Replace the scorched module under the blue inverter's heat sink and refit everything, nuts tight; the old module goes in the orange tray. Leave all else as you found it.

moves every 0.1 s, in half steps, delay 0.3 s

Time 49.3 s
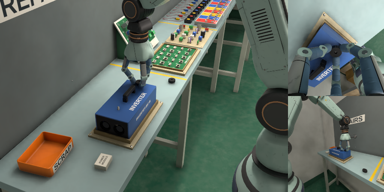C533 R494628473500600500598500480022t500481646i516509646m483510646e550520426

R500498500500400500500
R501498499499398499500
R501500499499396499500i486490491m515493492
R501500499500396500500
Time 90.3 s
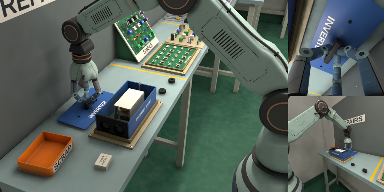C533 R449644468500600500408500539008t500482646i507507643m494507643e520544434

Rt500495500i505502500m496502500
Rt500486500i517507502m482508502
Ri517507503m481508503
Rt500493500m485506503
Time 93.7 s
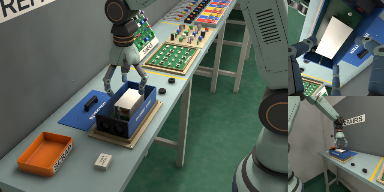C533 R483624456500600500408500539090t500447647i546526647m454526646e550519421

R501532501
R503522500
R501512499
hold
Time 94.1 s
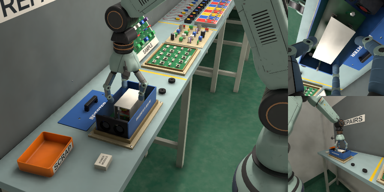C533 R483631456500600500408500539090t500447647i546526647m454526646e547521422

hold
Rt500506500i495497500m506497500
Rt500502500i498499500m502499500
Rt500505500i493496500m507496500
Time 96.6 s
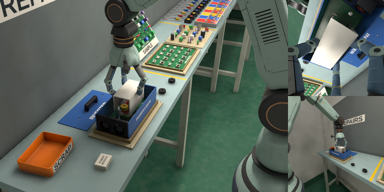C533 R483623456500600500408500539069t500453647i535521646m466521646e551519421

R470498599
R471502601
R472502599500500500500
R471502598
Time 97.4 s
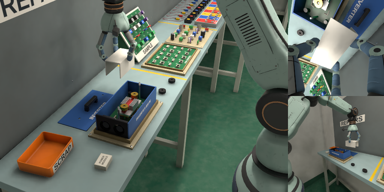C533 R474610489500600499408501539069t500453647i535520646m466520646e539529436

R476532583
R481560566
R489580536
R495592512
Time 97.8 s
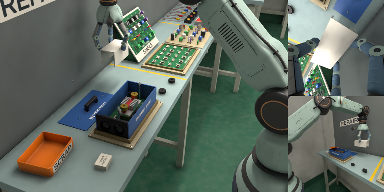C533 R468611510501600499408501539069t500453647i535520646m466520646e530545451

R500582500
R501566499
R499544499
R499530499t500508499i498495499m502495499
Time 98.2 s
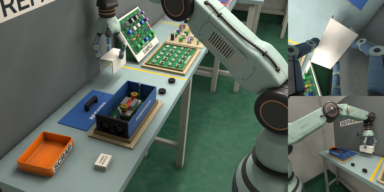C533 R465627519500600500408501539069t500453647i535520646m466520646e525557458

R501516499t500503500i499498500m501498500
Rt500499500i501501500m499501500
R500502500t500497500i503501500m497502500
Rt500495500i505502500m495502500
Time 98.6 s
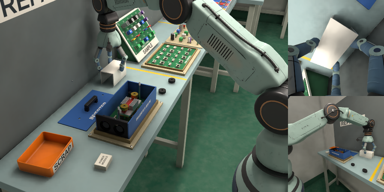C533 R465638519500600500408500539069t500453647i535520646m466520646e524559459

Rt500492500i511505500m489505500
Rt500495500i508504500m491504500
Rt500500499
Rt500503500m498501500
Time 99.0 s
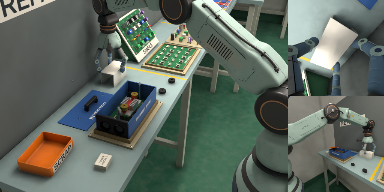C533 R465639519500600500408500539075t500450647i537522646m464522646e524559459

R500496500
R500494500
hold
hold
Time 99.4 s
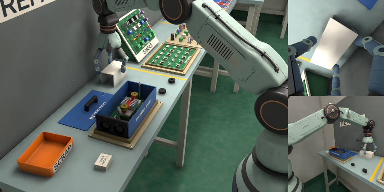C533 R465639519500600500408500539089t500447646i545526646m455526646e524559459

hold
R500482500
R501460499t500506500i495497500m505497500
R505434491t500512500i489494500m511494500
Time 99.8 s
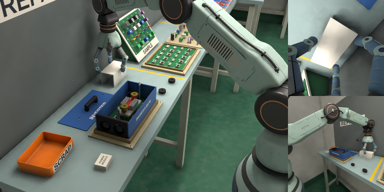C533 R465638519500600500408500539088t500448647i545526646m455526646e525559459

R510422477t500512500
R523438448t500512500i490494500m510494500
R534464420t500512500i490494500m510494500
R542484406t500513500i490494500m510494500
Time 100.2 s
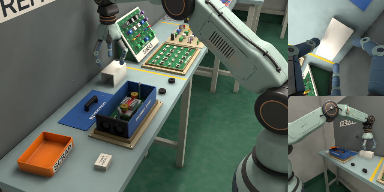C533 R466628518500600500408500539074t500456647i539522646m461523646e526555457

R545496403t500513500i490494500m510494500
R545500403499498499500t500506500i490494500m510494500
R546500401t500505500i496498500m504498500
R545498403i496498500m504498500
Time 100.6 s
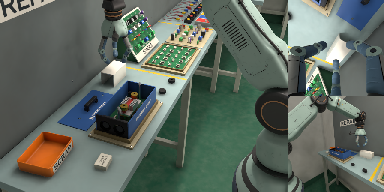C533 R473621501500600501408499539046t500471647i527516646m472516646e534538445

R543498404t500504499i497499499m503498499
R542500409t500507497i493496497m507496497
R538502419499498499500t500502499i498499499m501499499
R524510446t500498501i500500501m500500501
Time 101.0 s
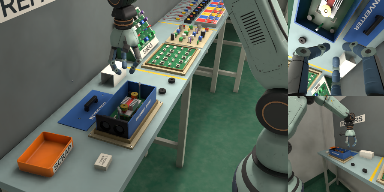C533 R483621479500600501408499538032t500477647i521512647m479512646e544525431

R511516473m498501502
R505512491t500498501
R501504499
hold
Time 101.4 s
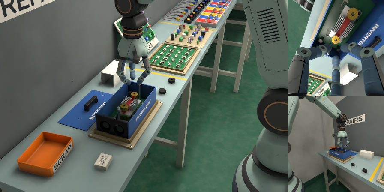C533 R490622464500600501407500537026t500479646i518511646m482511646e553519422

hold
R500516500
R500530500
R500534500
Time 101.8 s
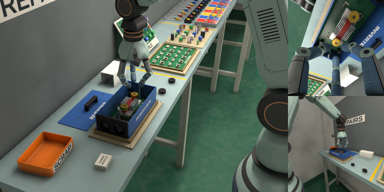C533 R490623464500600500407500537028t500478647i519511647m481511647e553519422

R499530501
R500526500
R500520500
R500510500
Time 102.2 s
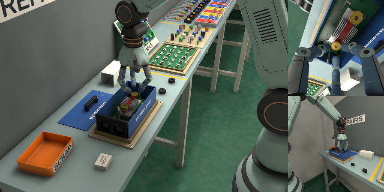C533 R490629464500600500407500537028t500478647i519511647m481511647e551520423

hold
hold
Rt500511500i491494500m509494500
Rt500506498i492495497m508495497
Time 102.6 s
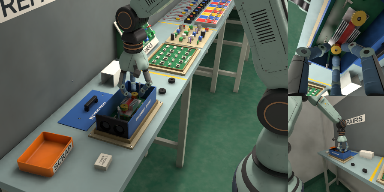C533 R490633464500600500407500537028t500478647i519511647m481511647e549521424

Rt500504500i496498500m504498500
Rt500506498i493496497m505497498
Rt500508497i491495496m506497497
Ri491494496
Rm506497497
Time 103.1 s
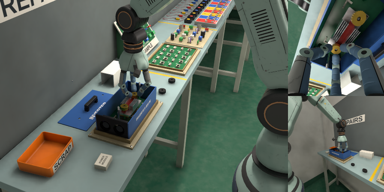C533 R490633464500600500407500537019t500482647i516509647m486508646e549521424

Rm505497498
Rt500504498i493495496m506497497
Rt500505498i492495496m507496497
Rt500506498i491494495m508496496
Rt500507497i490494494m509495495
Ri489493494m510494495
Rt500508496i488492493m511494494
Rt500509496i486492492m512493493
R503508500t500510495i485491491m513493492
R503514500m514492491
R501522501t500511494i483490490m515491491
R501528501t500512494i482489489m516491490
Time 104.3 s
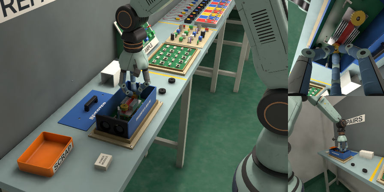C533 R490632464500600500407500537011t500488645i513508646m489506645e549521424

R501534501t500513493i481489488m517490489
R503538500t500514493i480488488m518490489
R503542500499492499500i480488487m519489488
R501542501499478499500t500515492i479487486m520489487
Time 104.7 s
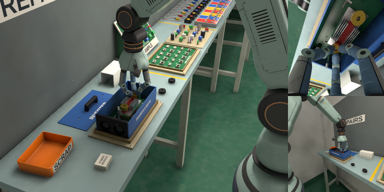C533 R490632464499600500407499537011t500488645i513508646m488506645e549521424

R501542501500470497500t500516492i478486485m522488486
R501542501500466497500
R501540501499464499500t500517491i478484484m525488485
R503540503499464499500t500518490i477483483m526488483
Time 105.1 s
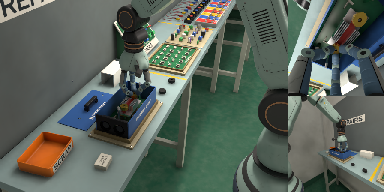C533 R490632464499600500405499530011t500488644i512509645m487506645e549521424

R502540504499464499500
R502540504497462497500t500519489i476481481m528488481
R502540504497462497500
R502540504499462499500
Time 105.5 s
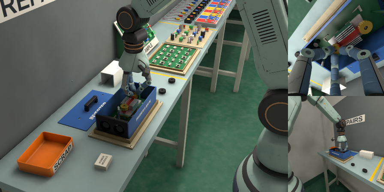C533 R490632464499600501400499506011t500488644i510511645m486504645e549521424

R502540504499462499500
R502540504499464499500
R500540503499464499500
R500540503500464497500
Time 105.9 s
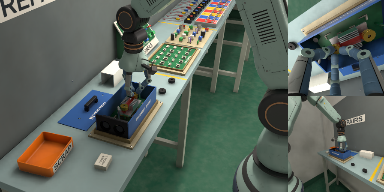C533 R490632464499600501402499479011t500488644i510511645m486504644e549521424

R500540503498464496500
R502540504497464497500
R502540504499464499500
R500540503500464497500
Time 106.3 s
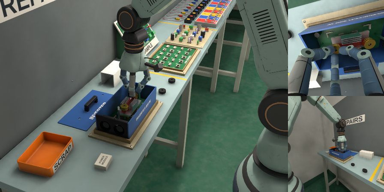C533 R490632464499600501411499454011t500488644i510511645m486504644e549521424

R500540503500472497500
R502540504499486499500
hold
hold
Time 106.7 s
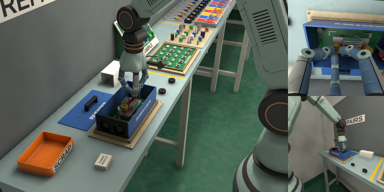C533 R490632464499600501426500433011t500488644i510511645m486504644e549521424

R500520503m528487481
R500502503t500513493i482486487m521491487
R500492503t500500499i496494496m507500497
R501486501501504499500t500498501i499495499m503501500
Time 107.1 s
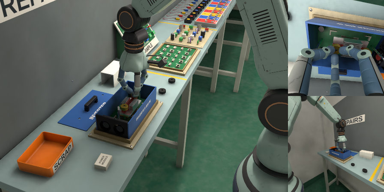C533 R490632464498600500430499428011t500488644i510511645m486505644e549521424

R501486501501528499500t500507496i488489492m513495493
R501494501500560500500t500509496i487491492m512493493
R499500501500588500500t500511495i487492492m513493492
R500502500500584500500t500497504i503502505m497503505
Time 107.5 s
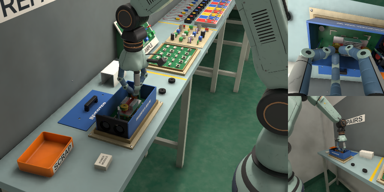C533 R490631464500600500430500429005t500489643i509507644m491505643e550520424

R500502500500546500500t500497504m497503505
Ri504503503m497503503
Rt500508496i490494494m511494494
R500500500500500500500t500502499i497499499m503499499
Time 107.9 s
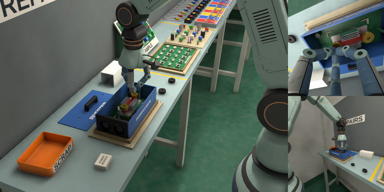C533 R490630464500600500403500476000t500491644i506503643m493503643e550520423

R500500500500508500500t500507496i490494494m510494494
R500502500500518500500t500505498i493496496m507496496
R501502499500550500500t500501500i498499499m501499499
R501502499500590500500
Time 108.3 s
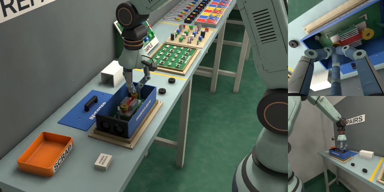C533 R490630464500600500402500481000t500492645i506503645m494503645e550520423

R500500500500612500500t500498501i502502502m498502502
R500500500501616499500t500499501
R500500500501618499500
R500500500500618500500
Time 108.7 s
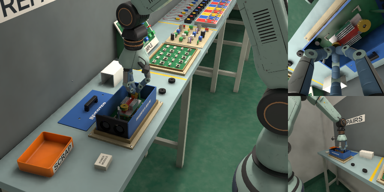C533 R490630464500600500402500520000t500491646i507503645m493503645e550520423

R500500500500618500500
R500500500500618500500
R500500500500618500500
R500500500500616500500
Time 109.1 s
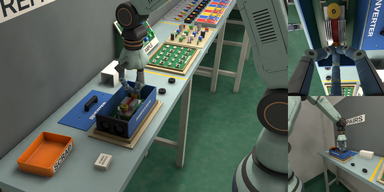C533 R490630464500600500453500589004t500490647i508505647m491505647e550520423

R500502500501618499500
R500502500501618499500
R500500500503618500500
R500500500501618501500
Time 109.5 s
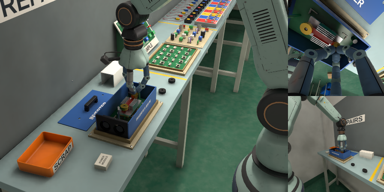C533 R490630464500600499539501592004t500490647i508505647m491505647e550520424

R500506500500604500500
R500512500500582500500
R500516500500532500500
R500518500500474500500
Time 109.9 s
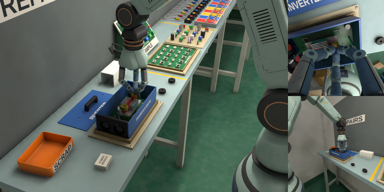C533 R490630464500600500596500528004t500490647i508505647m491505647e550520423

R500520500500428500500i501501500m499500500
R500520500499400499500
R501520499499388499500t500498501i502500501
R501520499499384499500i503500502m498500502
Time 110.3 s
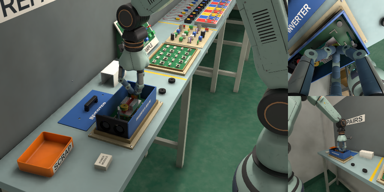C533 R490632464499600500600501503002t500491646i507505646m492505646e549520424

R503518500500384497500t500497502
R503518500500384497500
R503520500499384499500m498501502
R503520500499384499500t500497502i504501502m497502502
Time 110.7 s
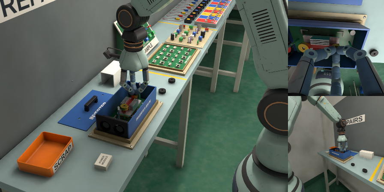C533 R490632464499600500569501572002t500491645i507505645m492505645e549520424

R503520500499384499500
R503520500499384499500
R503520500500386500500t500497503i504502503m496502503
R504520501500384500500t500496503m496503503
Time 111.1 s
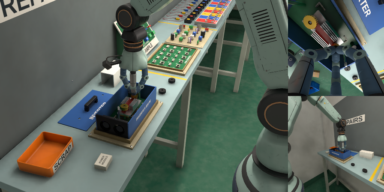C533 R490632464499600500491500600001t500491646i507504646m493504646e549520424

R503520503499384499500i505502503m495503503
R502520504500384497500
R500520503501386499500t500495503
R501520501500384500500t500494503m494503503
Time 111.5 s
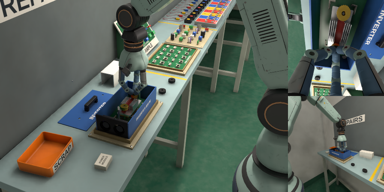C533 R490631463499600500419499559001t500492646i508505646m493504646e549520424

R501520501499384499500
R500520503499384499500
R500520503500384500500t500493503m494502503
R500520503500384500500i505502503
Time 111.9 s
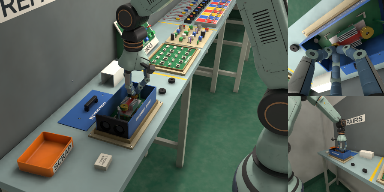C533 R490631464499600500402499479002t500492646i508505646m493505646e549520424

R500520503500384500500t500492503m493502503
R500520503500382500500
R500520503500384500500t500492503
R500520503499386499500t500492503m493503503
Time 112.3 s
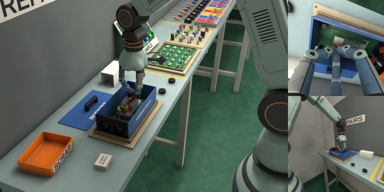C533 R490631464500600500451500413002t500492646i508505646m493505646e549520424

R500520503499398499500t500492503i506501503m493503503
R499520501500416500500m493503503
R499520501500446500500t500492503
Rt500492504
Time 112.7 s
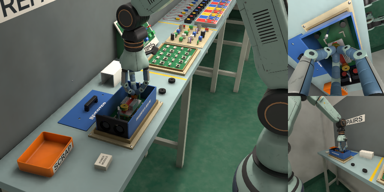C533 R490631464500600500533500406003t500491646i508505646m492504646e549520424

R499520501500494500500i507501504m493504504
Rt500491504i508501504
Rt500488504i510502504m490506504
R499512501t500486503i513503503m489507503
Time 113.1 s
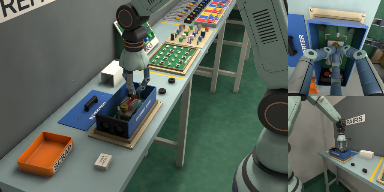C533 R490631464500600500568500426003t500490646i507505646m491504646e549520424

R499498501m488507503
R499494501499518499500t500494501i513503503m489507503
R499494501500548500500t500507499i500500501m499501501
R500496500500580500500t500510496i490496496m509495496
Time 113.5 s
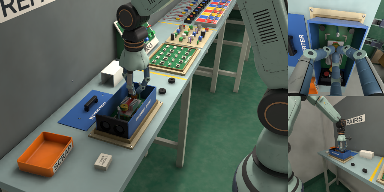C533 R490631464500600500568501427009t500485648i509506647m490505647e550520424

R500500500501602499500t500507498i492498498m506496498
R500500500501614499500t500508497i489496495m510494495
R500500500500618500500t500514493i482491489m517490489
R500500500500618500500t500501500i499500500m502499500
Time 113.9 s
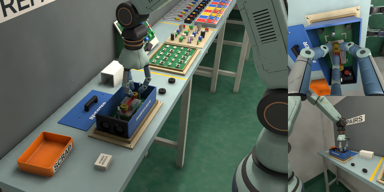C533 R490630464500600500539500408019t500484648i516507649m483510649e550520423

R500500500500618500500t500504498i493496496m506497497
R500500500501618499500t500496502i504502502m497503503
R500500500501618499500t500504498i494497497m505498497
R500502500500618500500t500497502i503502502m497502502
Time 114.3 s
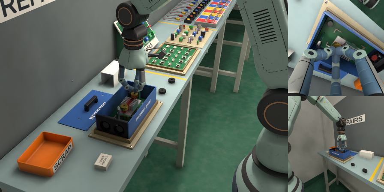C533 R490630464500600500455500411000t500492644i506503644m493503644e550520423

R500502500500618500500t500505498i494497497m506497497
R500500500500618500500t500505498i493496496m507496497
R500500500500618500500t500499501i502501502m498501502
R500500500501618499500t500501500i499499500m501500500
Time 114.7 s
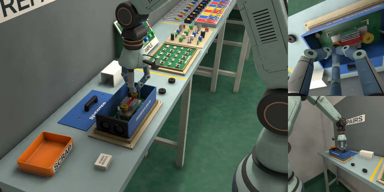C533 R490630464500600500402500479001t500491645i506504645m493504645e550520423

R500500500501618499500t500499501i502502501m498501501
R500500500500618500500m499501501
R500500500500618500500
R500500500500618500500i501500501
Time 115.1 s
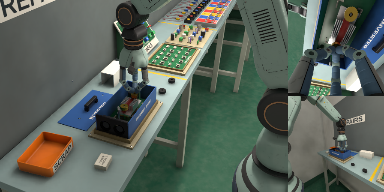C533 R490630464500600500422500562002t500491646i507504646m492504646e550520423

R500500500503620500500
R500500500501618499500
R500500500500616500500
R500500500500618500500
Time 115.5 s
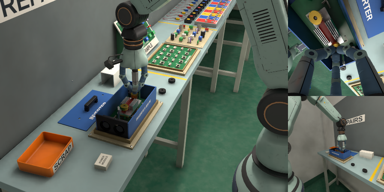C533 R490630464500600499499501600004t500490646i508505646m491505647e550520424

R500500500501618499500
R500500500501616499500
R500502500503616500500
R500506500501606501500
